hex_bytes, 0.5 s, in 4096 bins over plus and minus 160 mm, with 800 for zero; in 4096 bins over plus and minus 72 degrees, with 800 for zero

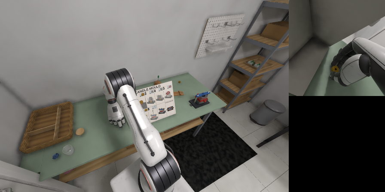R -188 820 511, 0 100 0, 37 0 -93, 17, tips 21 46 177, 34 83 178, 9 86 178, -14 57 90, -30 56 81. Base. Head -36 45. Camera 842, 0 71 71, 100 0 0

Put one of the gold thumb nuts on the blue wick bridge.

74B8633DD8027FB68EFBA7FC7D481080881880C80481580C80480B7A27FD81C7B4800800800800800
